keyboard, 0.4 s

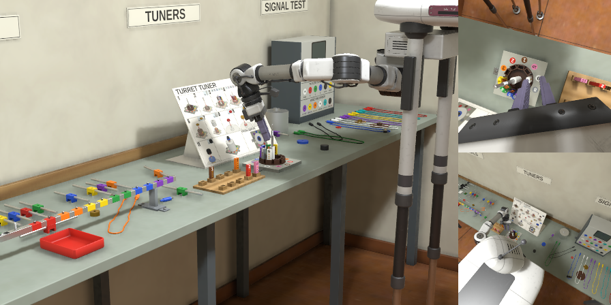R 123 543 2375, 37 93 -5, -15 0 -99, 21. Base. Camera 659, 0 24 97, 100 1 0

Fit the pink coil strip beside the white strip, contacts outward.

> a25 r16 s72 q39 z5
